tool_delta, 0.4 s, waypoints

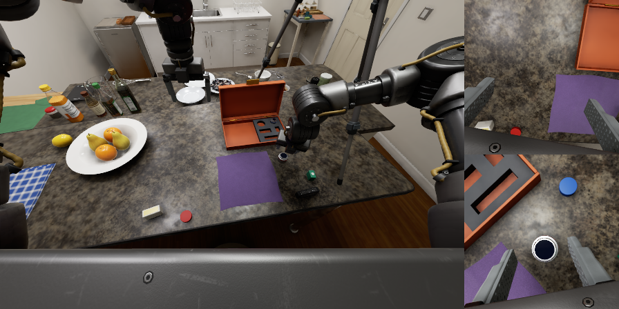R 233 516 405, 12 93 36, 94 1 -34, 62. L -141 320 476, 0 100 0, 100 0 0, 110. Base. Head 0 54. Camera 602, 0 81 59, 100 0 0

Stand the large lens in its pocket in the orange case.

R478500551500500499500 L500500500 B500500500
